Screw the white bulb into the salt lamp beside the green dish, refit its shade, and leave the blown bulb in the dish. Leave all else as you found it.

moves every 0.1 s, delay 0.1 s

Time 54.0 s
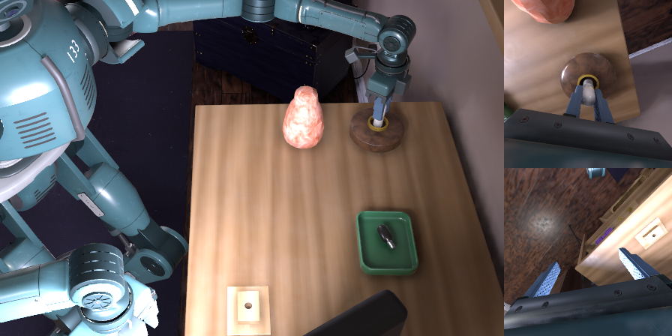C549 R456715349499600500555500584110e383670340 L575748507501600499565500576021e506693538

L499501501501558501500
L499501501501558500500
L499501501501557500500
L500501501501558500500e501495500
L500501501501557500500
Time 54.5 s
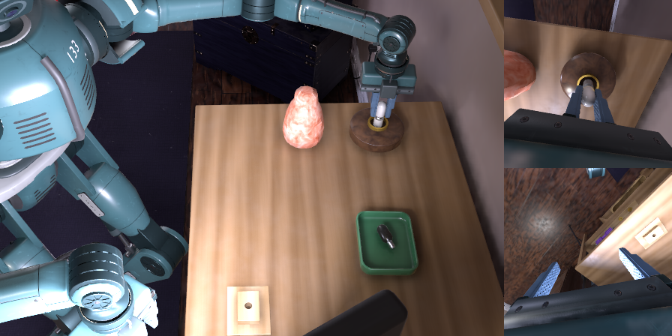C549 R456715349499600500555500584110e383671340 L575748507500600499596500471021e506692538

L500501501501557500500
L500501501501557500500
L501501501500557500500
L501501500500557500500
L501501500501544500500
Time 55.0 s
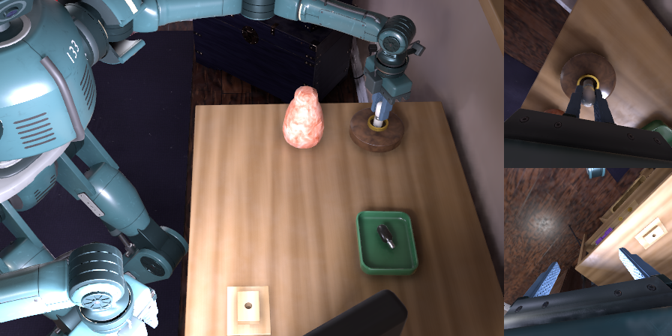C549 R456715349499600500555500584110e383671340 L575748507500600499523499403021e506692538

L501501500500522500500
hold
hold
hold
L501500499500500500510
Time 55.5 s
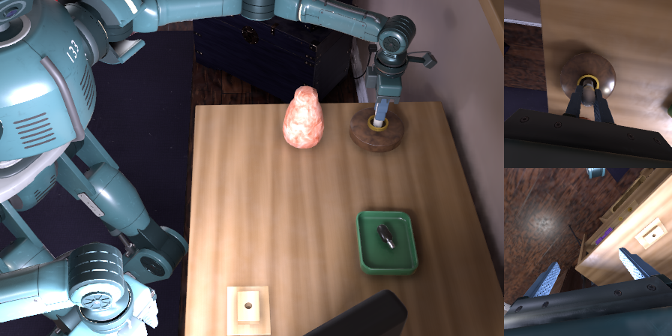C549 R456715349499600500555500584110e383671340 L575748507500600500493500400021e506693538

hold
hold
L500500500
L500500500500488499500
L500500500501467499500
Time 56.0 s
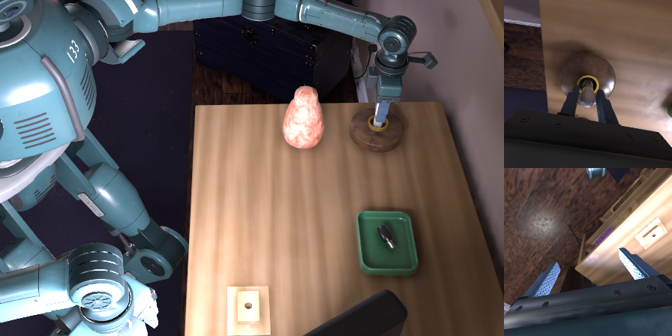C549 R456715349499600500555500584110e383671340 L575748507500600500499500400031e506693538

L500500500500452500500e500499500
L500500500500447500500
L500500500500446500500
L500500500500446500500
L500500500500446500500e500498500
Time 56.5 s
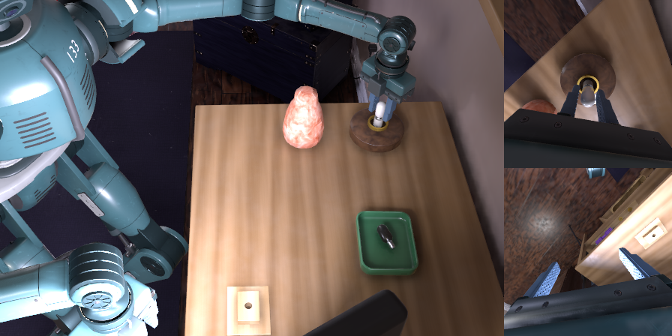C549 R456715349499600500555500584110e383670340 L575748507500600500580500440031e506693537

L500500500500446500500
L500500500500446500500
L500500500500446500500
L500500500500446499500
L500500500500446499500
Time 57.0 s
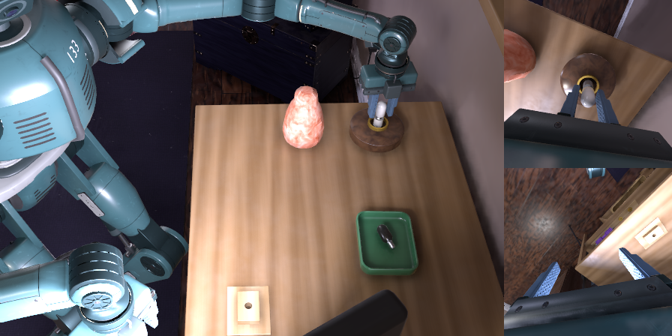C549 R456715349499600500555500584110e383670340 L575748507500600500594500534031e506693538

L500500500500446500500e500498500
L500500500500446500500
L500500500500446500500
L500501500500446500500
L500500500500447500500
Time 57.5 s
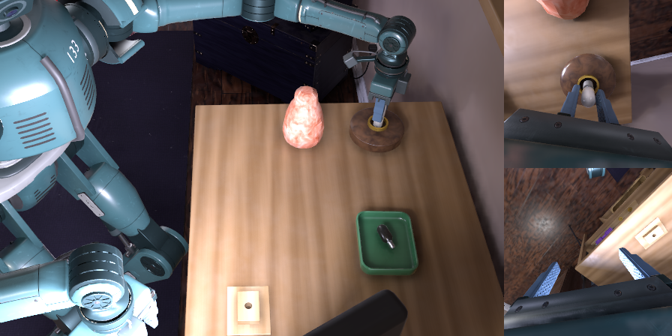C549 R456715349499600500555500584110e383670340 L575748507500600500523500597031e506694537

L500499500500446500500
L499500500500445500500e499500501
L500501500500446500500
L500500500500446499500
L500500500500447499500
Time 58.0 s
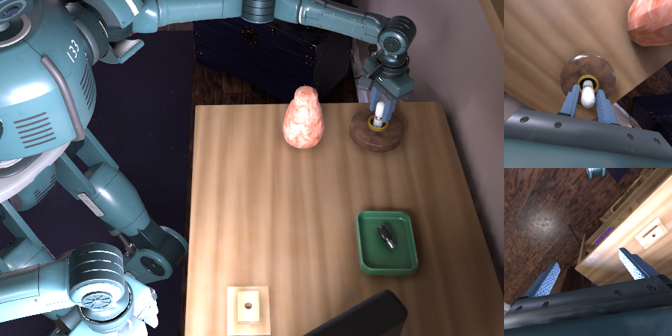C549 R456715349499600500555500584110e383670340 L575748507500600500439500579031e506694537

L500500500500446500500e499498501
L500500500500446500500
L500499500500449500500
L500500500500453500500
L500500500500462500500
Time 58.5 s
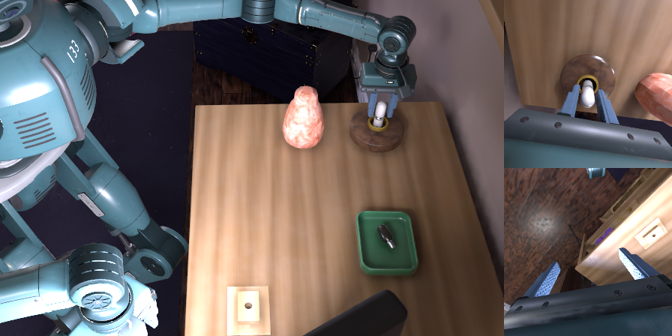C549 R456715349499600500555500584110e383671340 L575748507500600500400500496031e506694537

L500500500500474500500
L500500500500486499500
hold
L500500500500499500500
hold
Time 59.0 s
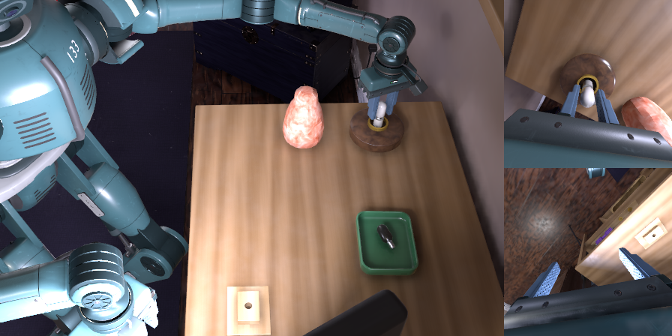C549 R456715349499600500555500584110e383670340 L575748507500600500407500463031e506695538

L500500500500500500483
hold
hold
hold
L500500500500513500500
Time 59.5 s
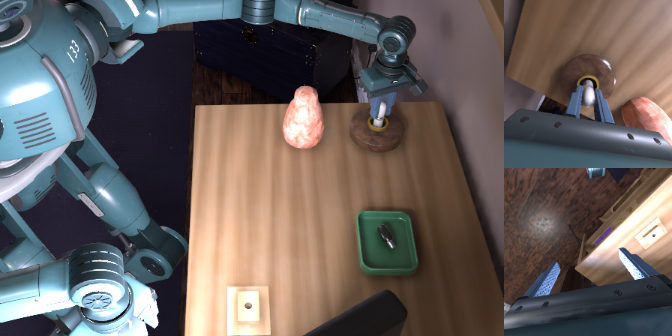C549 R456715349499600500555500584110e383670340 L575748507500600500407500463021e506695537

L500500500500535500492
L500501500500550500500e501498500
L500501500500556501500
L500501500500557501500
L500501500500557500500
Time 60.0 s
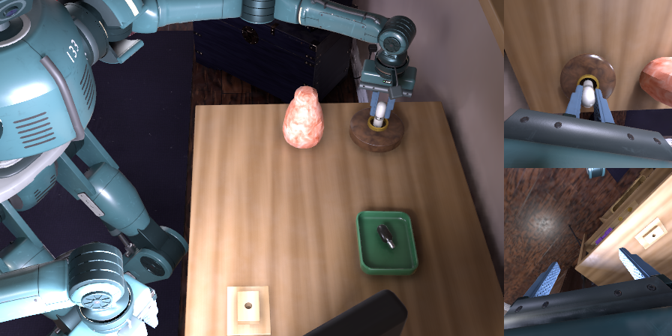C549 R456715349499600500555500584110e383670340 L575748507500600500406500535021e506694537

L500501500500558500500e501496501
L500501500500557501500
L500501500500556501500
L500502500500557500500
L500502500500558500500
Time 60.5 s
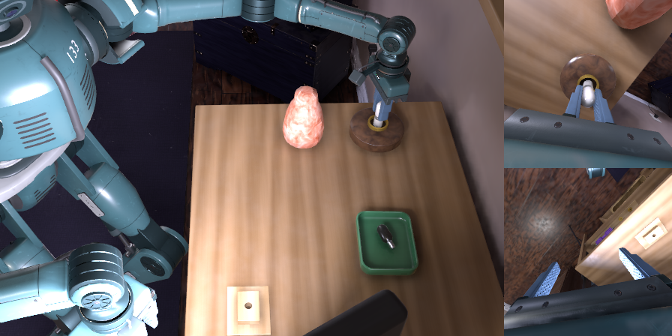C549 R456715349499600500555500584110e383671340 L575748507500600499493501600021e506694538

L500502500501558501500
L500502500501557501500
L500502500500558500500e501498500
L500502500500558500500
L500502500501557500500
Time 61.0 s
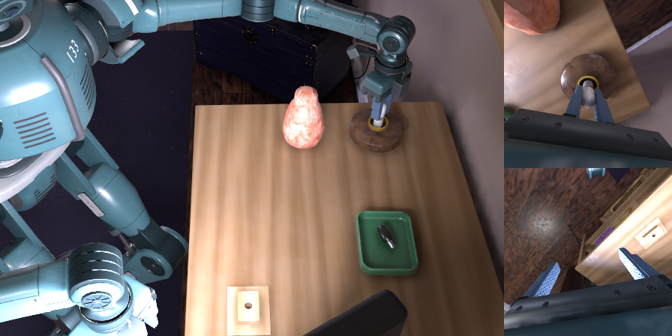C549 R456715349499600500555500584110e383670340 L575748507500600499584500555021e506693538

L500502499501557500500
L500502499501557500500
L500503499501557500500e500497500
L500503500501558500500
L500503500501557500500
